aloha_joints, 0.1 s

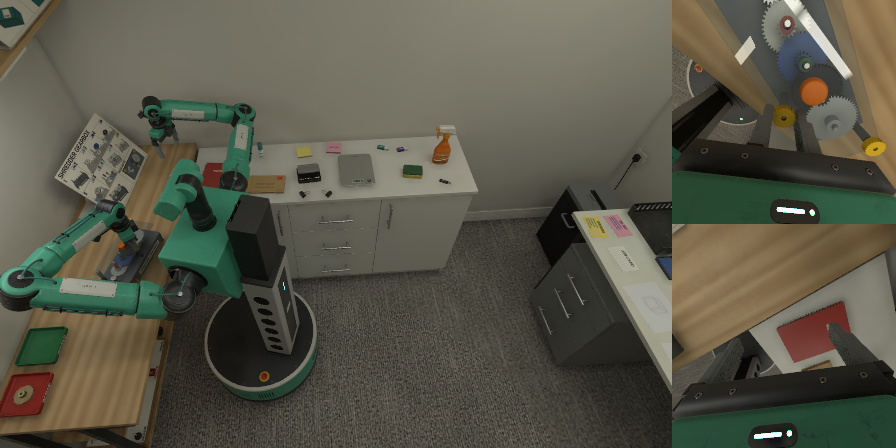R joints 114 79 -90 111 -77 110 -141, 457 -463 214, 1 0 -100, -8 -100 0, 110. L joints 120 21 -102 122 113 -75 145, 397 14 138, 1 0 -100, 77 -63 1, 27. Torso joints 519. Base. Camera -552 720 1406, 13 -60 -79, -98 -20 0
[2.092, 0.368, -1.788, 2.125, 1.973, -1.312, 2.536, 0.24, 1.997, 1.380, -1.565, 1.934, -1.339, 1.928, -2.469, 1.00, 0.519, 0.000, 0.000, 0.000]

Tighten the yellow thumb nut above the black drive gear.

[2.031, 0.380, -1.731, 2.126, 1.939, -1.365, 2.115, 0.00, 1.997, 1.380, -1.565, 1.934, -1.339, 1.928, -2.468, 1.00, 0.519, 0.000, 0.000, 0.000]
